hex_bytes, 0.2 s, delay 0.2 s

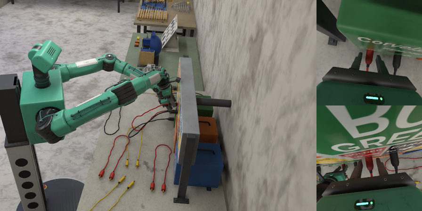R 162 1025 1493, 49 87 -2, -4 0 -100, 43. L 169 1232 1702, 47 88 -2, -4 0 -100, 43. Base. Camera 1287, 4 58 82, 100 -7 0

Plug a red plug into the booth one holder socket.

7B08386928008008009D07E78735EB7BF80B89B9D0800800800
